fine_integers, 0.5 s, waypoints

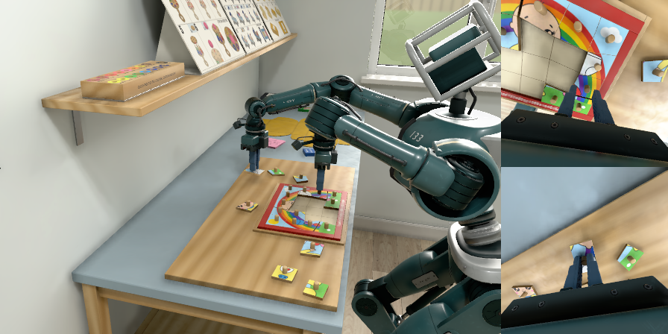R 601 -175 848, -1 1 -100, -26 -97 -1, 11. L 365 -102 846, 0 0 -100, 13 -99 0, 30. Base. Camera 262 1169 1409, 24 -90 -38, -97 -26 2
60077,-17513,84811,-31052,4039,105,1051,36494,-10151,84551,31309,1978,68,2962,0,0,0

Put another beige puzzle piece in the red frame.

53555,-13180,86639,-30856,-5392,94,44,35777,585,86105,30817,-5734,69,2962,-5,-2,0
